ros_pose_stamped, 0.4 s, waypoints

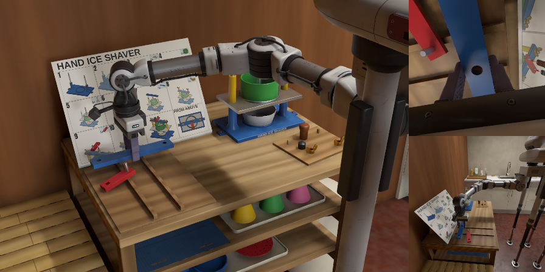R 747 378 48, -1 -2 -100, 100 4 -1, 36. Camera -430 697 740, 80 -37 -47, -43 -90 -2
pose: {position: {x: 0.7467, y: 0.3785, z: 0.0482}, orientation: {x: 0.693, y: 0.721, z: -0.008, w: 0.003}}
gripper: {position: 0.0359}

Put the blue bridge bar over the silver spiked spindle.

pose: {position: {x: 0.7490, y: 0.2801, z: 0.1558}, orientation: {x: 0.693, y: 0.721, z: -0.005, w: 0.004}}
gripper: {position: 0.0002}
